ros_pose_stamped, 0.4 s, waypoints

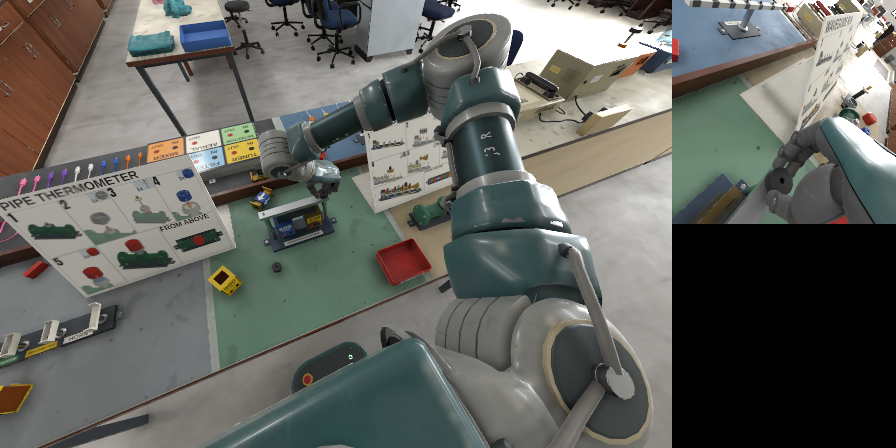R 518 -167 169, 0 0 -100, 26 -97 0, 20, tips 15 30 124, 23 65 125, 5 66 125, -11 42 56, -22 42 51. Base. Head -24 57. Camera 119 -31 657, 49 -22 -84, -41 -91 0
pose: {position: {x: 0.5176, y: -0.1669, z: 0.1687}, orientation: {x: -0.992, y: -0.130, z: 0.002, w: 0.001}}
gripper: {position: 0.0199}
thumb: {thumb_x: 0.0150, thumb_y: 0.0303, thumb_z: 0.1237}
index: {index_x: 0.0229, index_y: 0.0648, index_z: 0.1247}
middle: {middle_x: 0.0053, middle_y: 0.0656, middle_z: 0.1248}
ring: {ring_x: -0.0105, ring_y: 0.0422, ring_z: 0.0559}
little: {little_x: -0.0220, little_y: 0.0415, little_z: 0.0510}
base: {forward: 0.0000, left: 0.0000, turn_left: 0.000}
head: {pan: -0.420, tilt: 1.001}

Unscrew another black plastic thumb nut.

pose: {position: {x: 0.5171, y: -0.1670, z: 0.1684}, orientation: {x: -0.835, y: -0.551, z: -0.004, w: -0.001}}
gripper: {position: 0.0060}
thumb: {thumb_x: 0.0155, thumb_y: 0.0609, thumb_z: 0.1109}
index: {index_x: 0.0215, index_y: 0.0501, index_z: 0.1199}
middle: {middle_x: 0.0052, middle_y: 0.0486, middle_z: 0.1177}
ring: {ring_x: -0.0098, ring_y: 0.0417, ring_z: 0.0561}
little: {little_x: -0.0215, little_y: 0.0415, little_z: 0.0509}
base: {forward: -0.0003, left: 0.0004, turn_left: -0.001}
